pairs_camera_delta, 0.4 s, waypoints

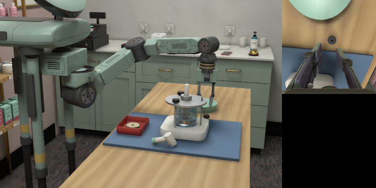R 275 35 1627, -1 96 28, 99 6 -16, 34. Base. Camera 564, 0 -96 -28

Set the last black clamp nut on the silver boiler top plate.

position x=+12 y=+29 z=+22 rotation rx=+0.1 ry=-10.3 rz=-3.6
